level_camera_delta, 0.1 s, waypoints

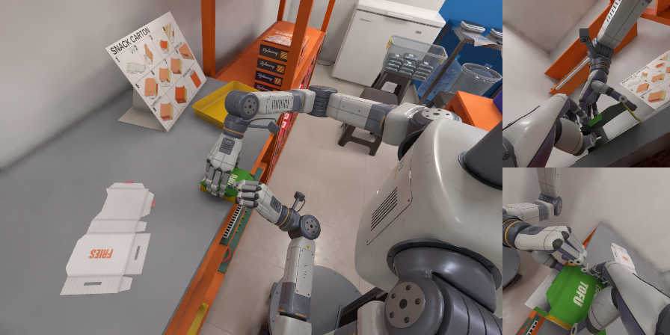R -7 548 458, 0 100 0, -35 1 -94, 96, tips 15 -13 122, 21 99 125, 4 99 125, -12 99 122, -27 93 108. L 15 541 414, -93 26 28, 25 97 -8, 10, tips 16 -29 124, 16 -65 126, 6 -43 75, -10 -40 66, -22 -39 59. Base. Camera 579, 8 72 68, 99 -11 0

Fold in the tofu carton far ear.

R500501500499500500486t499511502i500485502m500494500r500496500l499502499 L531500485500500500500t499500500i499500499m500501499r500500499l500501499 B500500500
